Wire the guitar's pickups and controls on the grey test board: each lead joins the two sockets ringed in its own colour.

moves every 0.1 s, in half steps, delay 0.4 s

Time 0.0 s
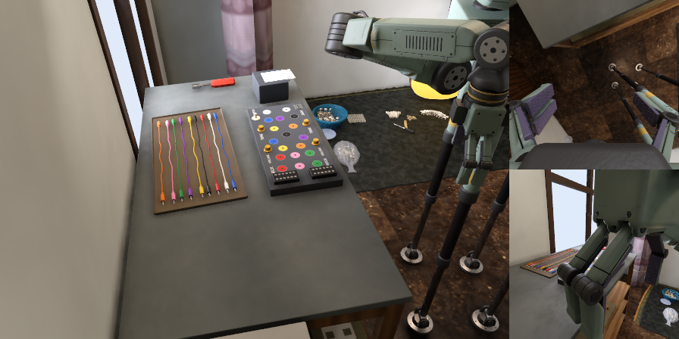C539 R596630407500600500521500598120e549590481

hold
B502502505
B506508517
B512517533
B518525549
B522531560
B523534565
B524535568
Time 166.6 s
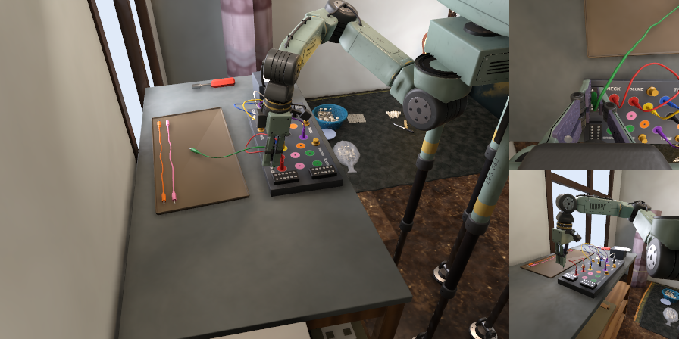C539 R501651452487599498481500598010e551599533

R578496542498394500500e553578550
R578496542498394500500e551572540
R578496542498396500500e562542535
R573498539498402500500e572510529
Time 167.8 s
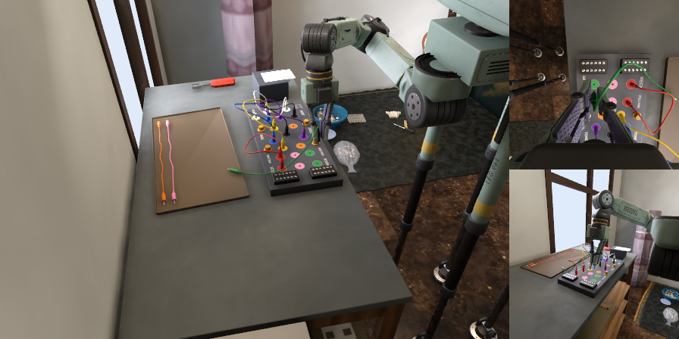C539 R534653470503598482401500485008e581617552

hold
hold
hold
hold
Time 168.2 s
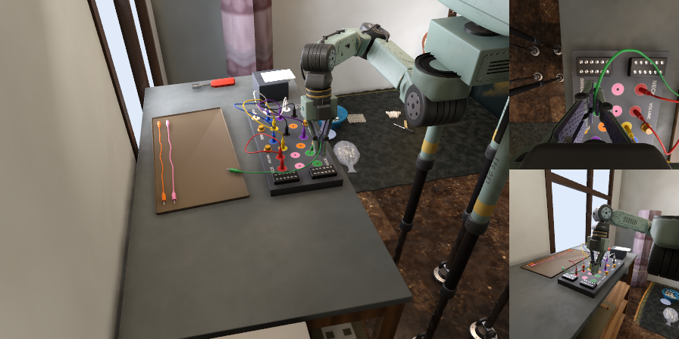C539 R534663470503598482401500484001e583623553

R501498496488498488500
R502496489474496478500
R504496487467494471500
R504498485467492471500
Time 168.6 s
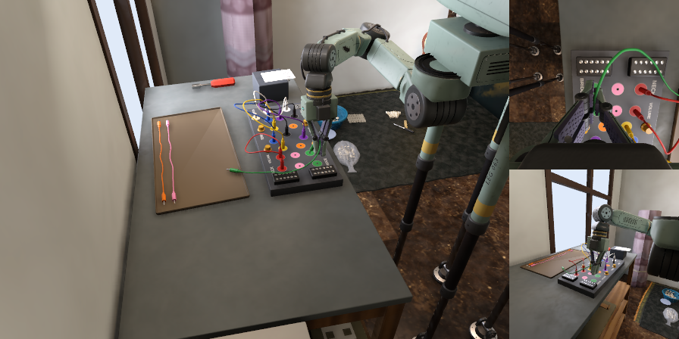C539 R534663470503598483401500484000e583623553

R504498485467490473500
R504498487470490476500e487542492
R503498493484494486500
R502498498495498495500
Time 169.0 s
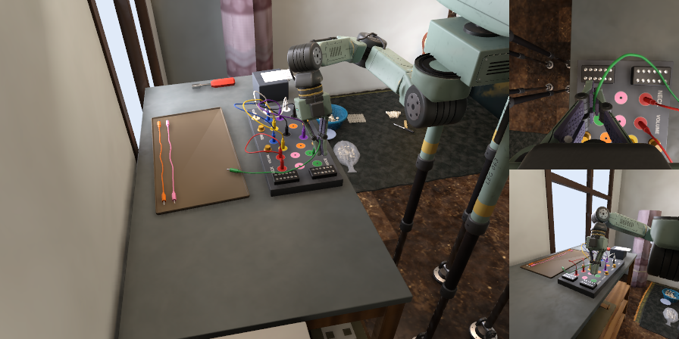C539 R535662468519592466403512479000e582630553

hold
hold
hold
hold
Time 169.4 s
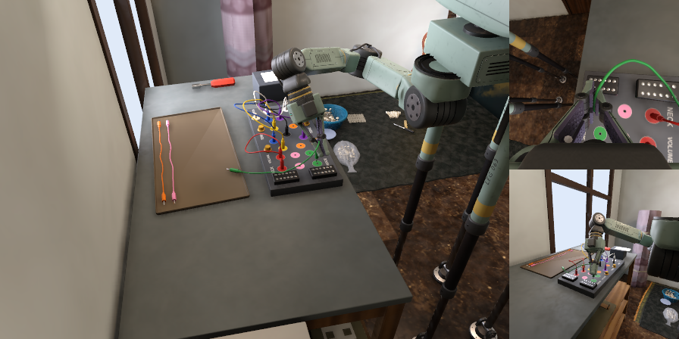C539 R536662466534581453407522471000e580639552

hold
hold
hold
hold
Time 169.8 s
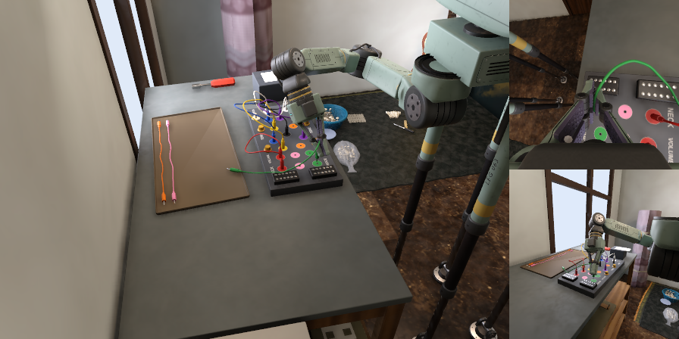C539 R536662466534581453407522471000e579639552

hold
hold
R502504502
R502506502
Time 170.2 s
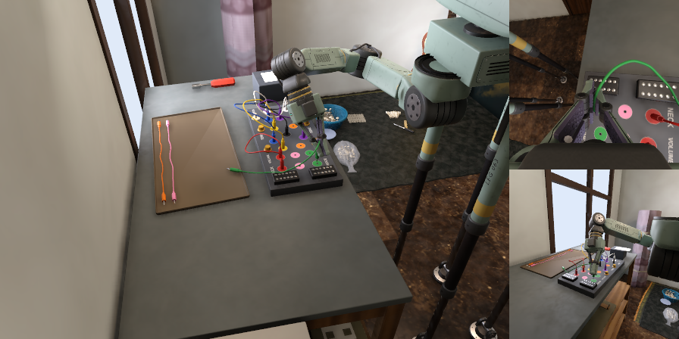C539 R536662466534581453407522471000e579639552

R502508502
R500508502
R500506502
R500504500
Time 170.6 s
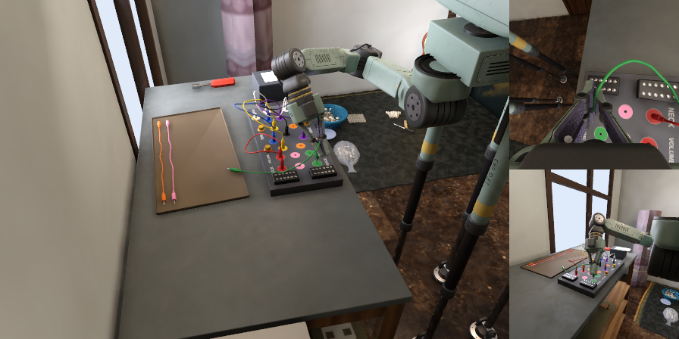C539 R536662466534581453407522471000e580639552

R502504500
R502504498
R500506500
R500508500
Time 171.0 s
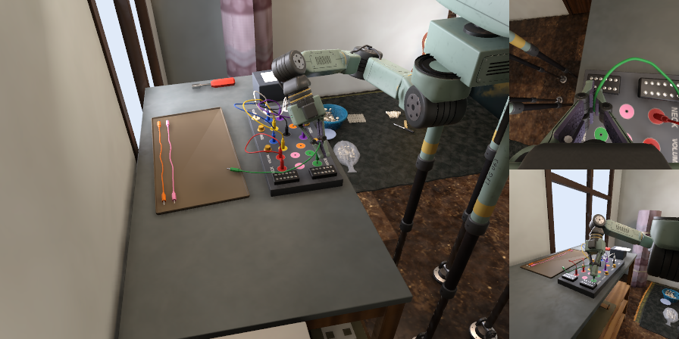C539 R536664466534581453407522471000e580640552

R500508500
R500508500
hold
R500504500
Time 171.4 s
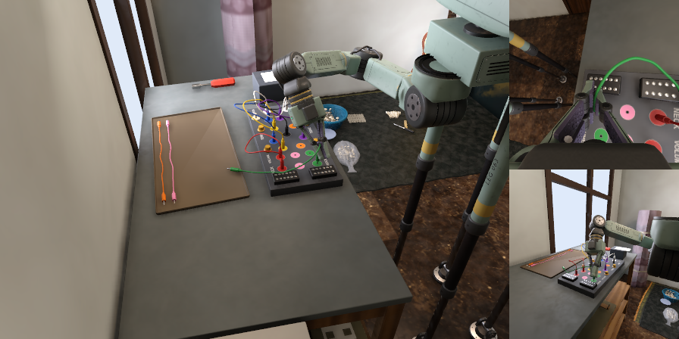C539 R536665466534581453407522471000e581641552

hold
hold
R500502500500500500522
hold
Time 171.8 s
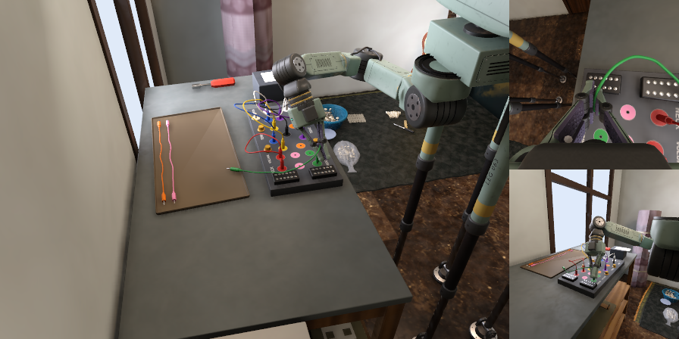C539 R536666466534581453407522471000e581642552

hold
hold
hold
hold
R498502500503504506500
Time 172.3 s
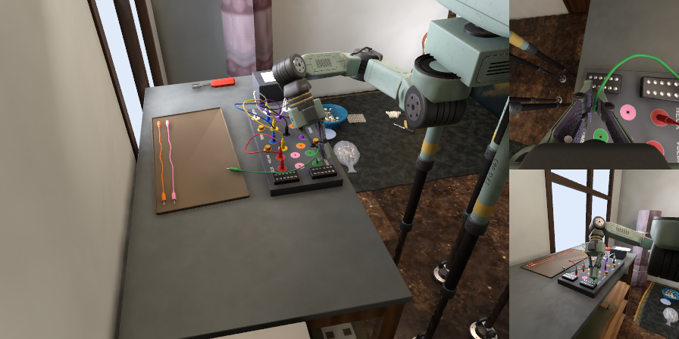C539 R536666466534582453407522471012e581642552

R496504503511508516500
R494504503518510523500
R492506503521512527500e522468509
R493506505525510526500e515460508
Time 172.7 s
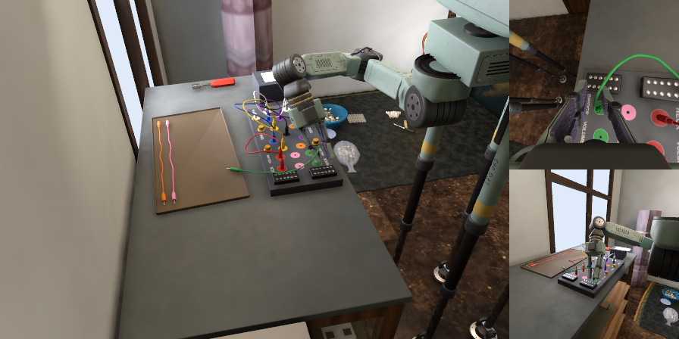C539 R536666466533582453407521471022e581642552

R495504509528508524500e505452503
R495500509533504517500e484440501
R498498511536502512500e468428493
R498498512536500508500
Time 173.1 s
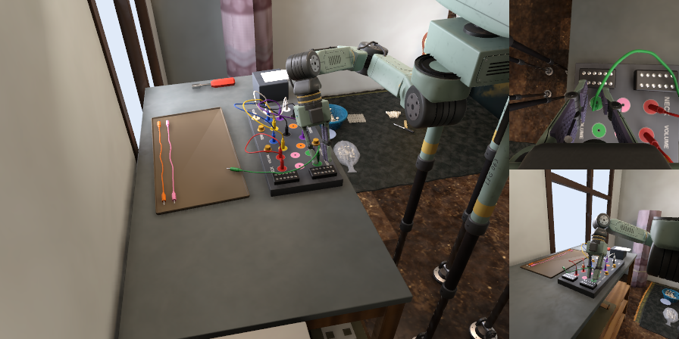C539 R535667467513593465402506481022e585635553

R498498511534500507500
R499498508525500504500
R499500504512500502500
hold
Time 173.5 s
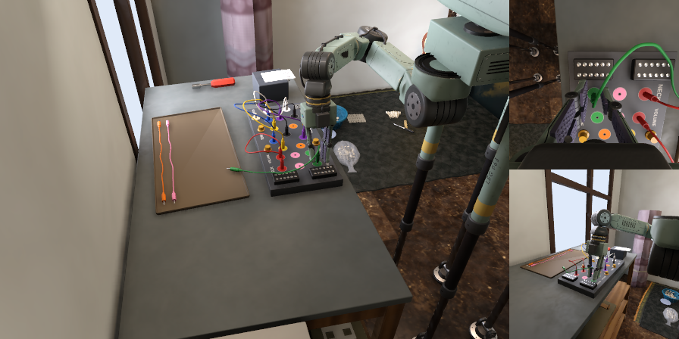C539 R534667469502599489401500484022e580622552

R500500500
hold
hold
hold
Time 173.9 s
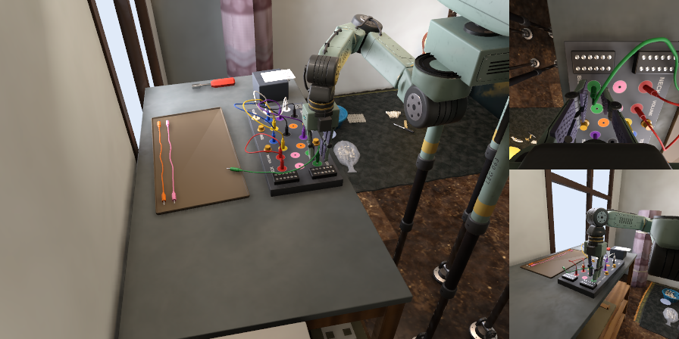C539 R534667470500600500401500484022e575615550

R500500500500500500478
hold
hold
hold
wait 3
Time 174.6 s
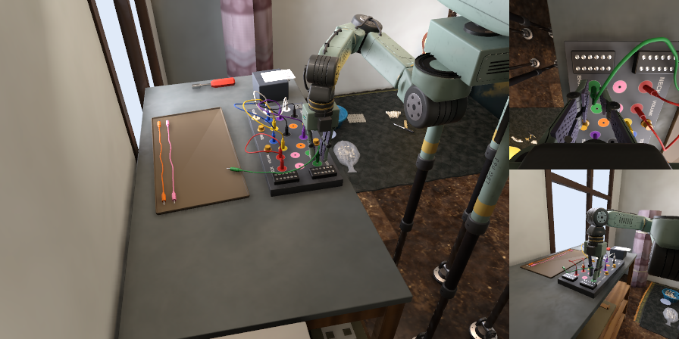C539 R534667470500600500401500484015e575616550

hold
hold
hold
hold
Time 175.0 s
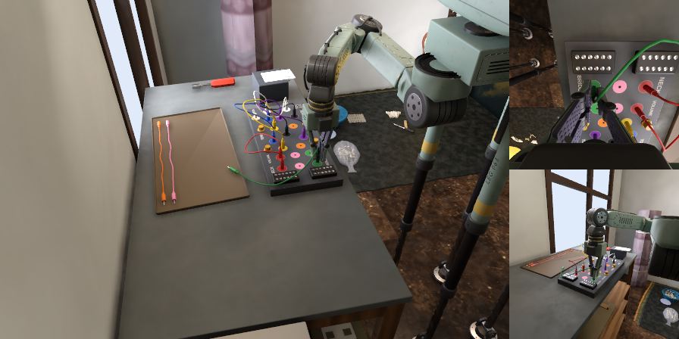C539 R534667470500600500401500484008e575615550

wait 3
R500506500
R500510500
R500514500
R500518500
R500520500
R502518500
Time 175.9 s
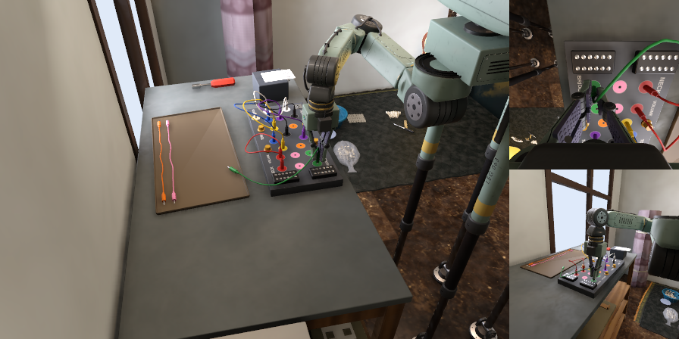C539 R534667470500600500401500484008e575616550

hold
hold
R502514500500500498510
R502510500500500498507
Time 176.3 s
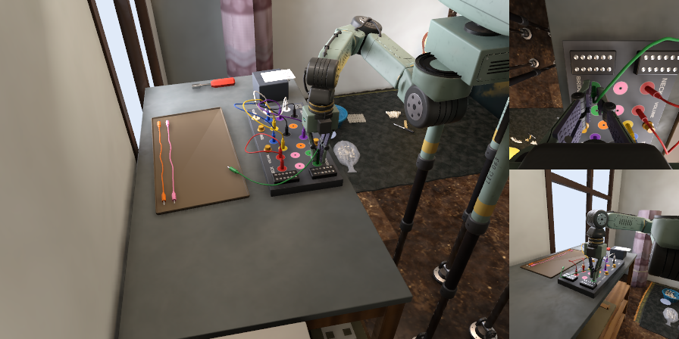C539 R534669470499600500401499484008e575617550

R502504500
R500488500
R500470500e502480498
R500450500e503468495
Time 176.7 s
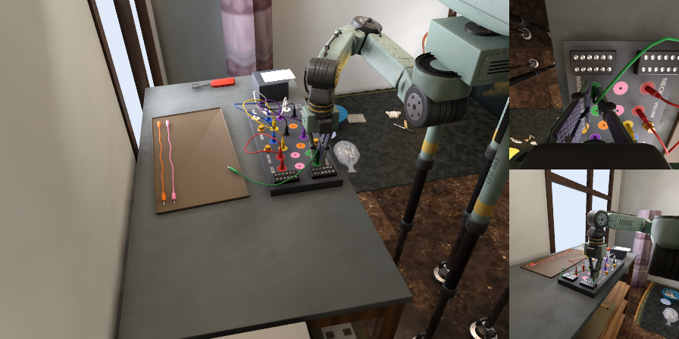C539 R534670470500600500401500484013e575617550

R500416500e503454491
R498386500e500444488
R498368500e499438484
R498364498e497436480
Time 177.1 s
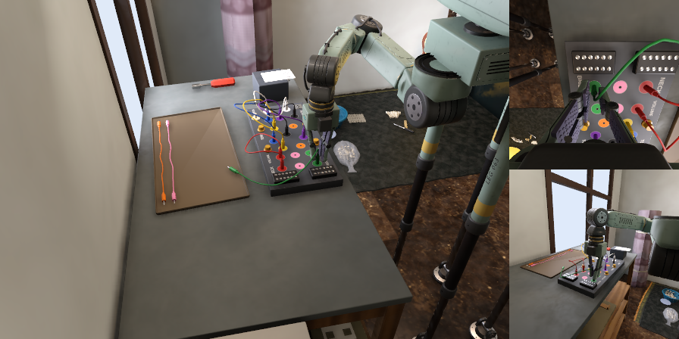C539 R534666470500600500401500484015e575616550

R491374497500498500500e490440475
R477396498500496500500e482450475
R445430497500488498500e457468470
R410462494500482498500e434486466
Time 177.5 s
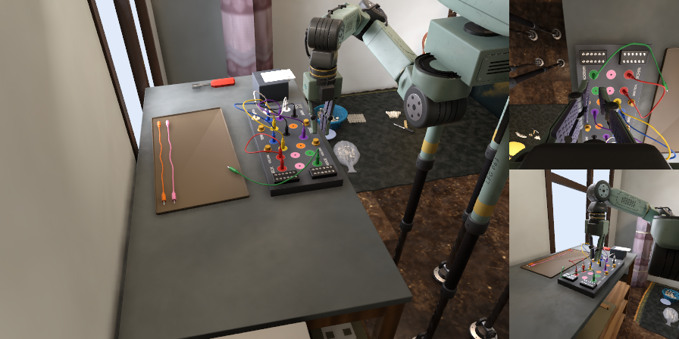C539 R534642470499600500401499484015e576605548

R381486491502476500500e418496458
R365496489500474502500e411504452
R357502491500472502500e411510448
R359506490500472502500e416508443
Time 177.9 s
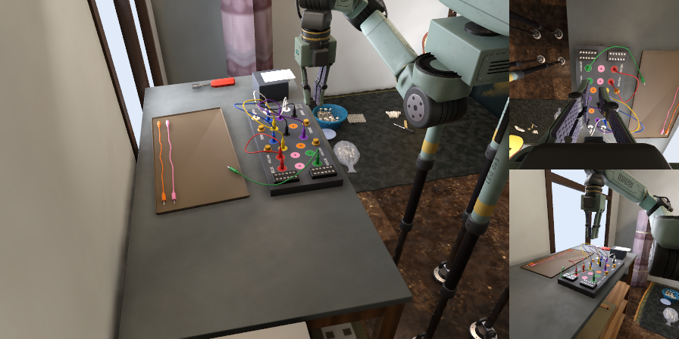C539 R523622469500600499403500477015e568594541

R369522491500472502500e437494445
R387542492501472504500e450500455
R414576496501472504500e460530478
R441610497501472504500e469558499
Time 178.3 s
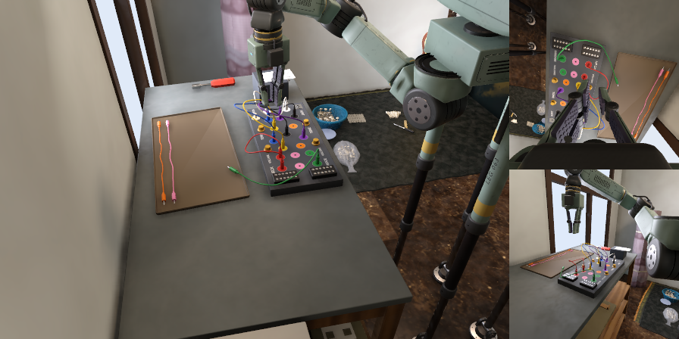C539 R498621467501600499408501460015e554595533

R461630498501474504500e480572511
R475636498500476502500e486572514
R502624502500482502500e502564524
R527600506500490502500e520552535
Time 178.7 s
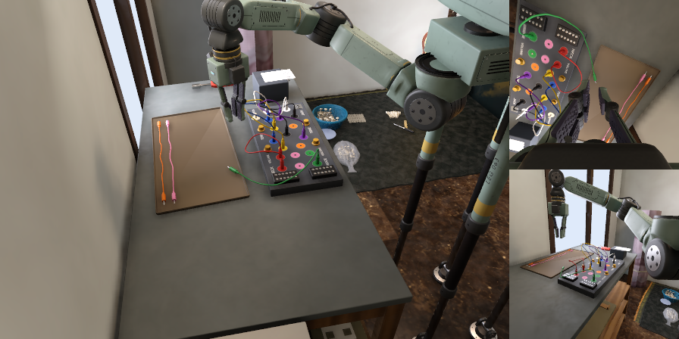C539 R477632465501600500418501443015e542597523

R534576507e523538533
R525552504
R512528502
hold
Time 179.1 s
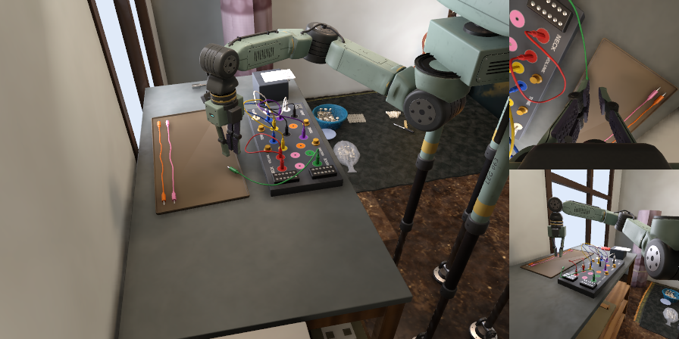C539 R476661466500600500428500431015e540614528

hold
hold
hold
R491512509
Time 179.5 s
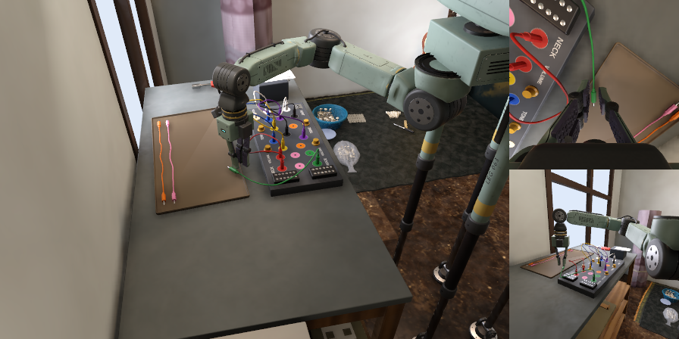C539 R479668466500600500428500430015e542617531

R484524517
R483530519500498500500
R488528514
R493526509
R496520503500502500500
R493512497500518500500
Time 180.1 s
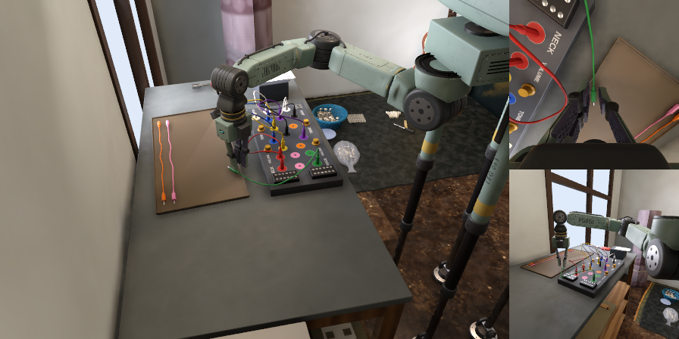C539 R477671468500600500428500430015e542619531

R487504494500532500500e490492489
R485500492500540500500
R487502492500538500500
R491508495500524500500
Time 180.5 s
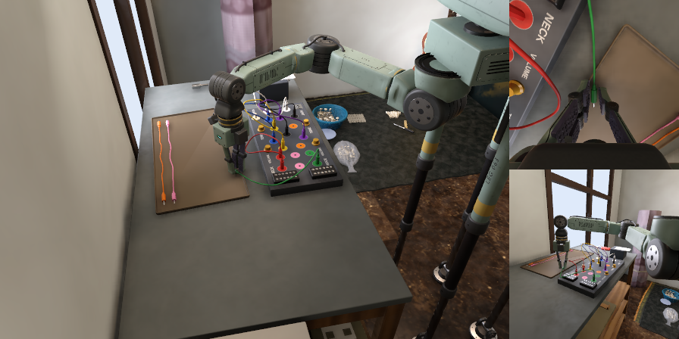C539 R475676470500600500429500430015e542622531

R498512500
R500510500
R500504500500500500494
R500504500
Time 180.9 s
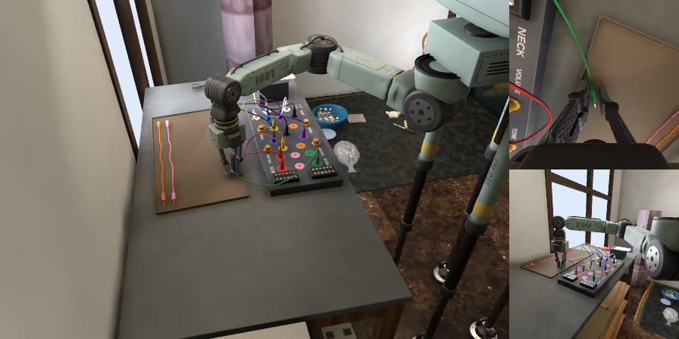C539 R473676468500600500413500451015e540621529

hold
hold
R500500500
R500484500
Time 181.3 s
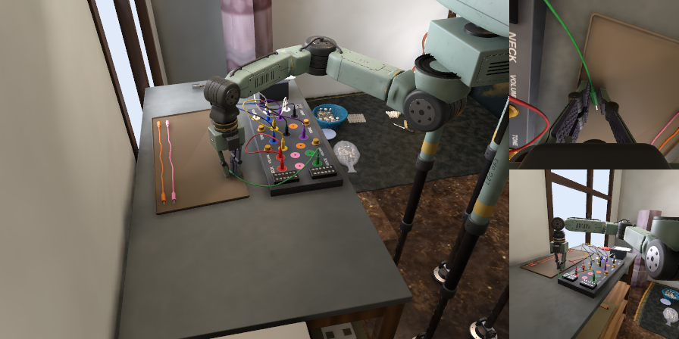C539 R472678468500600500411500454012e539622529

R500466500
R500458500
R500462500e502474498
R500476500
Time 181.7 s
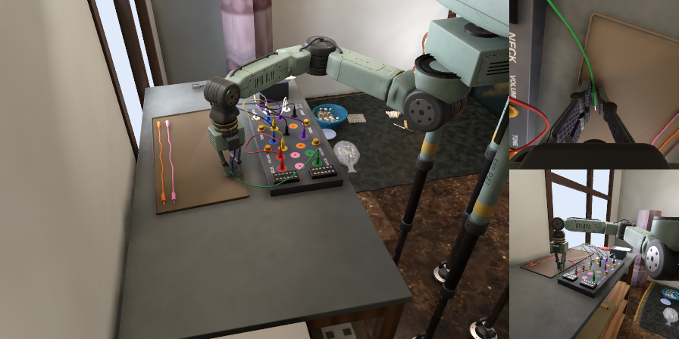C539 R472678468500600500411500454011e539622529

hold
hold
hold
hold
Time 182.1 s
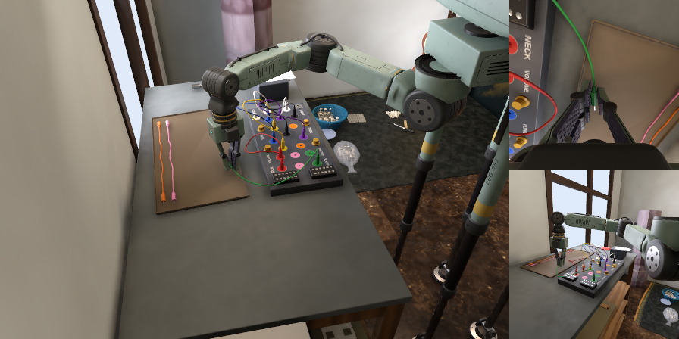C539 R472671468500600500411500454010e540618528

R505484505498512500500
R510464513498528500500
R516442524496552499500
R521428531489574498500e536464525
R521436531482590499500e548474535
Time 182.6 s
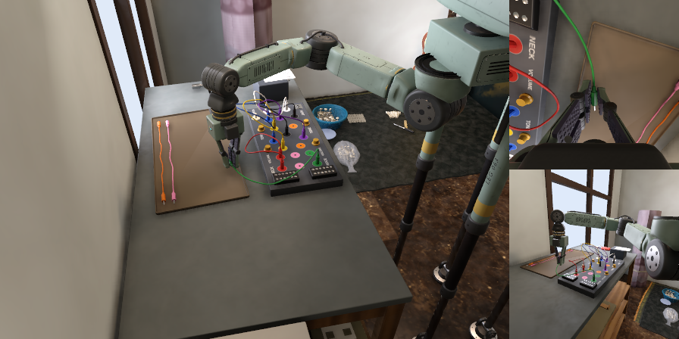C539 R473668469500600499410500457010e540617529

R518456525478598502500e557486541
R516472524475604506500e568492546
R518478521475602510500e576494546
R517478519476602516500e582492544
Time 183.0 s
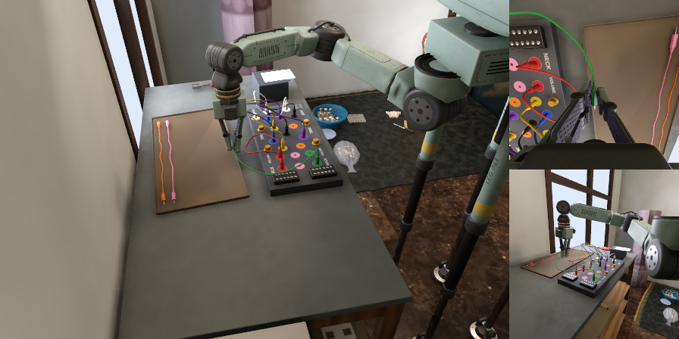C539 R477655474498600492400499504010e547611534

R517480518481600519500e578482534
R517488516487592520500e569474523
R514502512491578520500e555472513
R511538508494552513500e534492511
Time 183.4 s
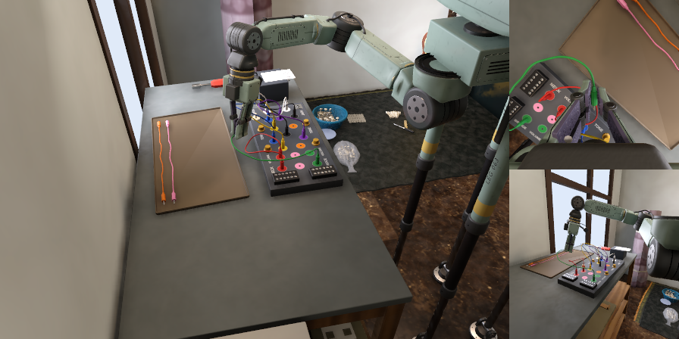C539 R480650479483597482424499565010e559610541

R511572506497528507500e516518510
R509594503e506536511
R510600500500504500500e502544512
R510582500e502538510
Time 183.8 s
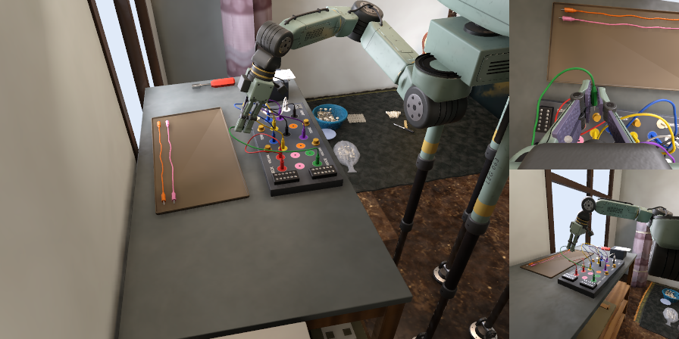C539 R483651482459591492479499598010e575605547

R511554502e505524507
R511526502
R512506502
R512492502499500496500
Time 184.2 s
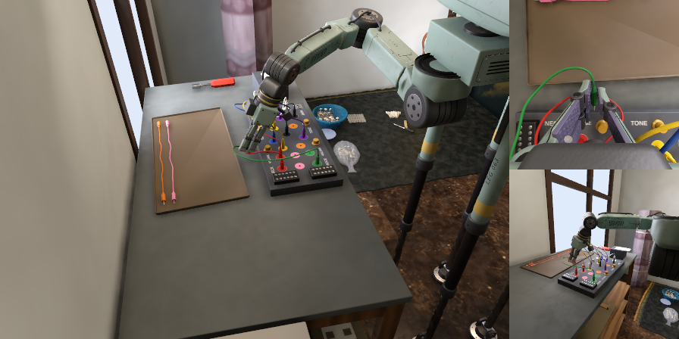C539 R485670482458591494485500599010e575613550

R512482502500500490500
R515480504503500479500
R517482503505500471500
R516488501506500465500
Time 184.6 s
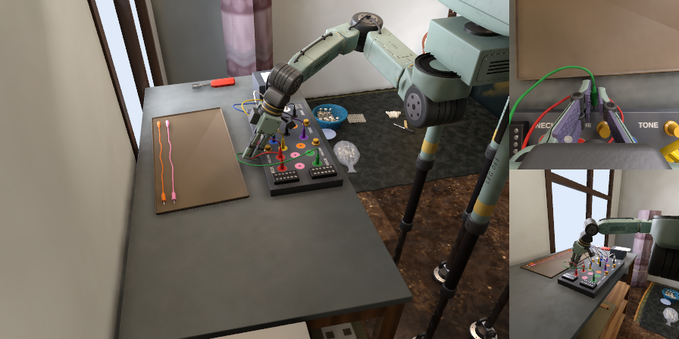C539 R487673482458590494485500599011e577614550

R514488502506500465494e453468473
R510476500504500473494e466470477
R504452499501500484494e481466481
R501420496502500488500e485460480
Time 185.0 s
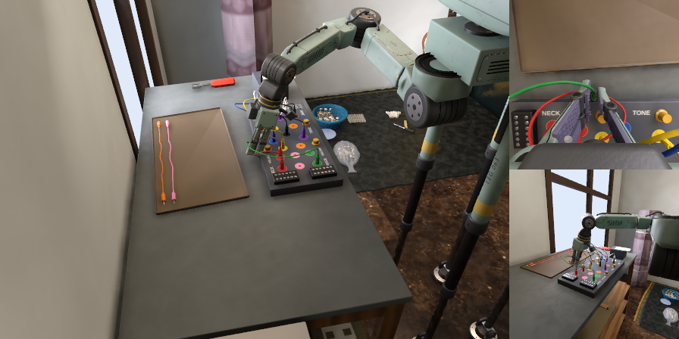C539 R490670483473596496485500599011e574610548

R501394496502500489500e488450476
R501376494500500490500e489442471
R503372491501500492500e491442469
R505370491501500494500e490442465
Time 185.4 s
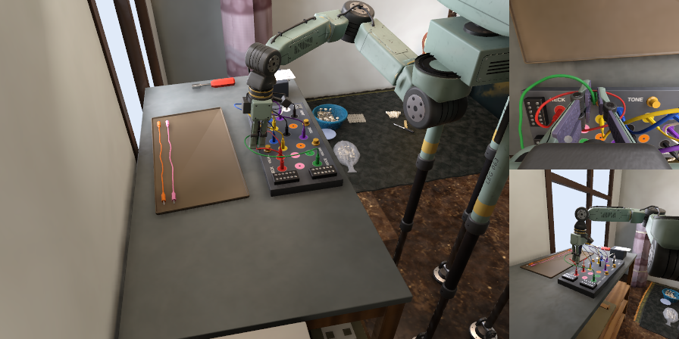C539 R492660483491600499485500599010e566602543

R509382491503498493500e479472473
R523408494501492496500e490492489
R546442499500486498500
R582472503499476504500
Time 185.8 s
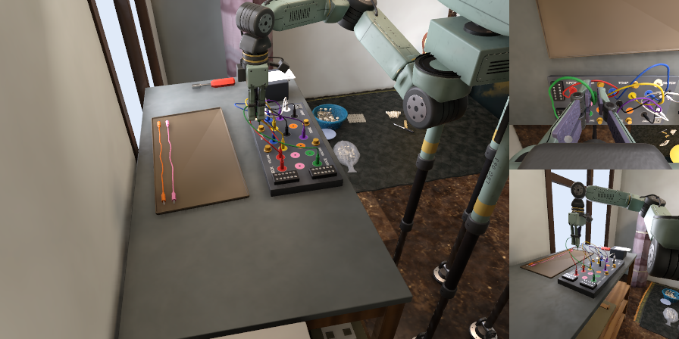C539 R492636482496600499485500599010e565592538

R608492503499468506500e576518544
R616510504497462507500e591524548
R608526503497460507500e580542546
R582558503495460507500e560566543
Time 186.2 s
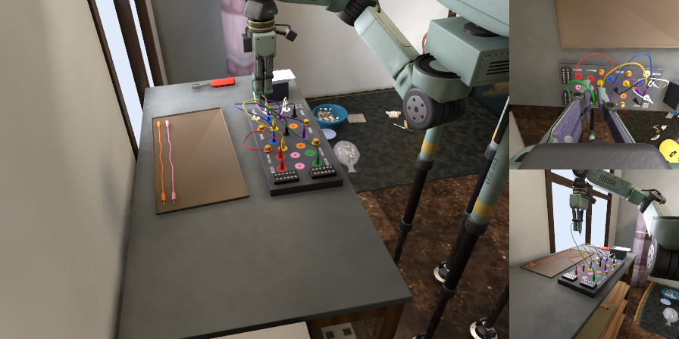C539 R499619481498600500477500597010e564588535

R555590501495458505500e555572540
R529614501493458505500e558564531
R514624502493460505500e545576527
R510624500493462505500e530594525
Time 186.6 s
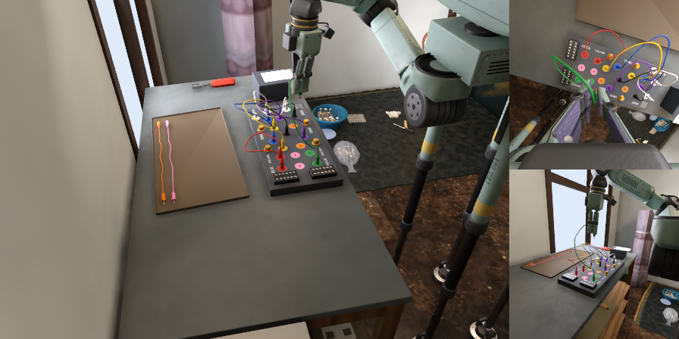C539 R523622481491600497451499587010e581593545

R508614501495468505500e521598519
R506586501497480505500e520574511
R504554499498490502500e515540506
R502528500e506514501
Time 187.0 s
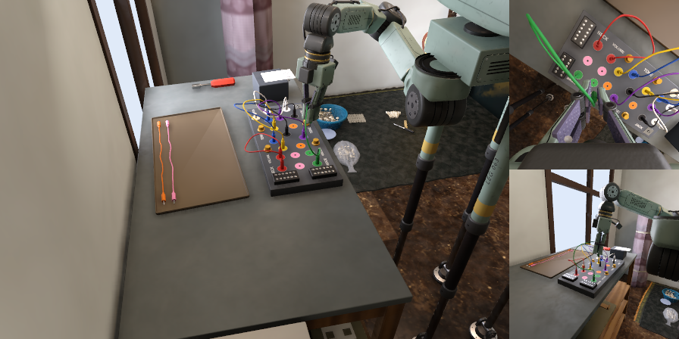C539 R528646482490599489428500569010e592609552

Re500504500
hold
hold
hold
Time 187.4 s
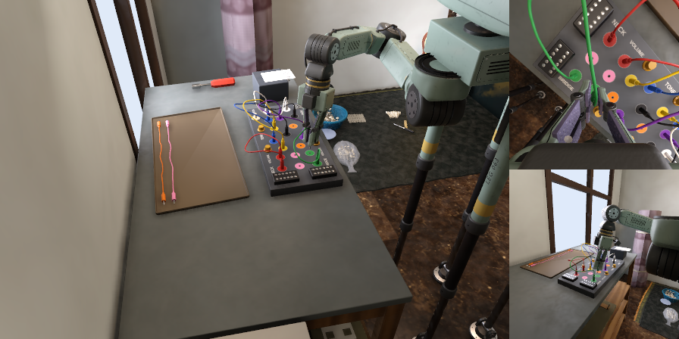C539 R530663482489598485419500558010e596625555

hold
hold
hold
hold
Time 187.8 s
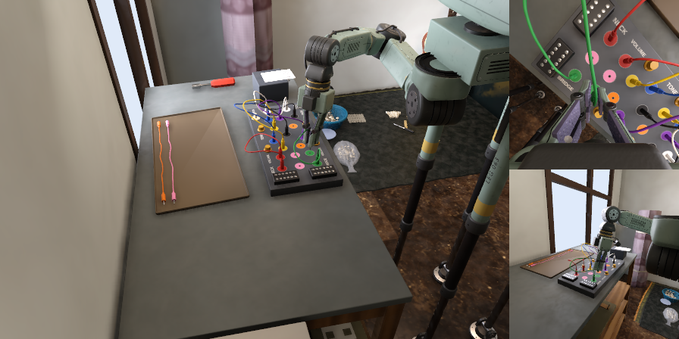C539 R530663482489598485419500558010e596625555

R496506501507500495500
R494514501515500490500
R496518499513500490500
R498518498
R500516500
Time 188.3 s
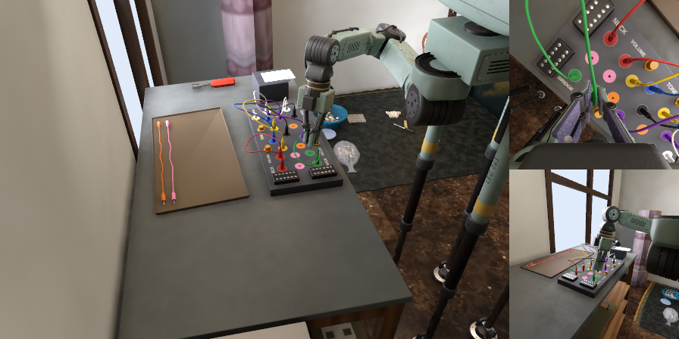C539 R530663482490598485419500559010e596625555

R500516500
R498520500
R500520500
R500522500
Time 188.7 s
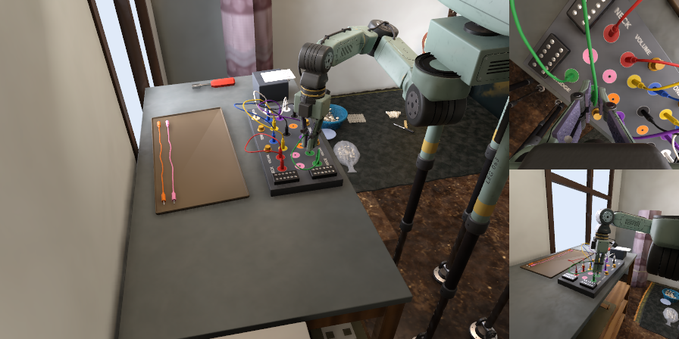C539 R529666482495600492419501559010e589621554

R498526500
hold
R498518500
hold
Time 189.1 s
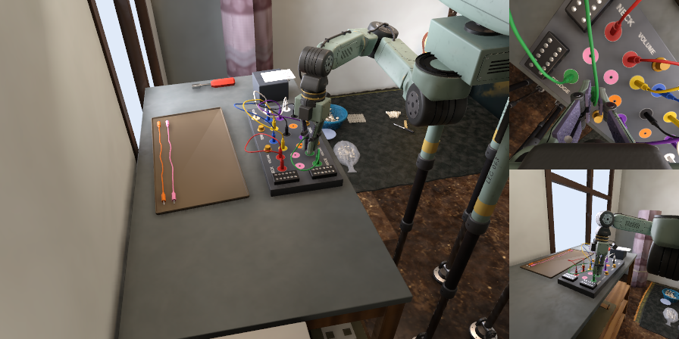C539 R529669482495600492419500559010e590623554

hold
R498514500500500500510
R498510500500500500505
R498504500
R502488500
R502468500e502480500
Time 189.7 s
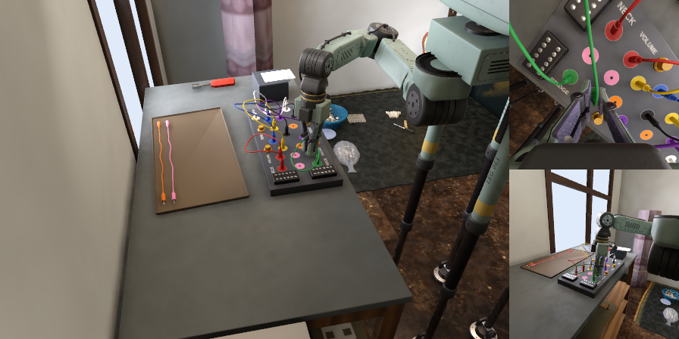C539 R529670482495600492419501559010e590624554

R500448500e500468498
R498414500e495452495
R498384500e492438491
R500364500e499414484
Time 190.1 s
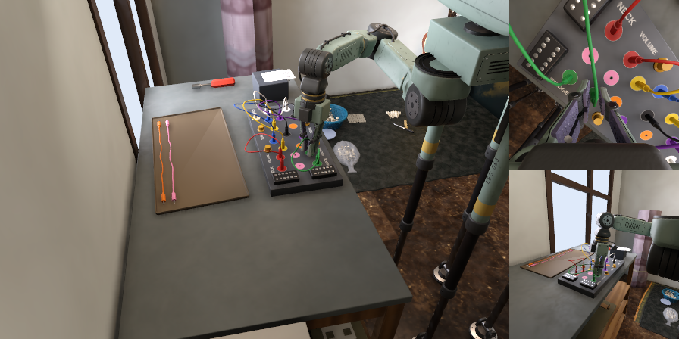C539 R529668482495600492419501559015e590623554

R500362500e510396476
R491374497500504500500e505404471
R479392493500512500500e483426470
R451428484500530498500e451450471
